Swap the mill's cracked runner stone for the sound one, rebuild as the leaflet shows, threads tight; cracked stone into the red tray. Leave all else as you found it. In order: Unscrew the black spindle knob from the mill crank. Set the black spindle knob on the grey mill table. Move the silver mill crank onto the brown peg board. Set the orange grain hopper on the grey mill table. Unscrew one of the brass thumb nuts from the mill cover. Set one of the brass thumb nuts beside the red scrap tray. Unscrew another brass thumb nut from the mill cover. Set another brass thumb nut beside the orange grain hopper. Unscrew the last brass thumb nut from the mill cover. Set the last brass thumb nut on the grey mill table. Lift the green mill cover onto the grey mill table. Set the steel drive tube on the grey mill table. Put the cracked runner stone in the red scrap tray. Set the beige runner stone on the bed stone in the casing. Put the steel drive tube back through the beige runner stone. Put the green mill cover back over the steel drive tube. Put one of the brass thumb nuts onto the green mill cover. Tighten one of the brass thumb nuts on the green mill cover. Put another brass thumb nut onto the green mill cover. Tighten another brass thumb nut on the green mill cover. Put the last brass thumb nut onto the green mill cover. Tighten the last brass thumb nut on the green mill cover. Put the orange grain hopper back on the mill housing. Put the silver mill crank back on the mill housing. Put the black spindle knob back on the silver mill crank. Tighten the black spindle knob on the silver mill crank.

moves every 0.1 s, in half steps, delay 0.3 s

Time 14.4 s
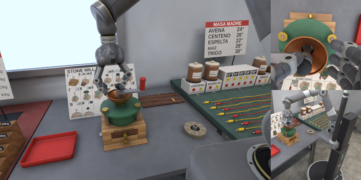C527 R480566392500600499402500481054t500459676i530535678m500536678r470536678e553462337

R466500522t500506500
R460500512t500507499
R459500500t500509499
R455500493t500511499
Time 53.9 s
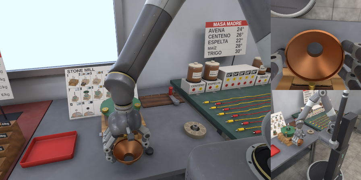C527 R492615347500600500402500480111t500430676i530556678m500564678r470557678e545464336

Rt500498500i500502500m500502500r500503500
Rt500497500i500504500m500503500r500504500
Rt500496500i500504500m500504500r500505500
Rt500491500i500516500m500511500r500514500
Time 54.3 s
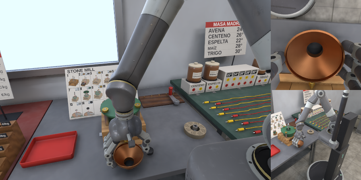C527 R492618347500600500402500480115t500427676i530557678m500566678r470559678e544465336

R500500500i500518500m500512500r500517500
Rt500495500m500508500
Rt500499500
Rt500501500
hold
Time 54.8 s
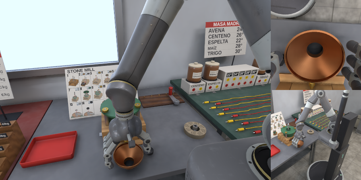C527 R492618347500600500402500480134t500420676i530573679m500576678r470574679e544465336

hold
hold
hold
hold
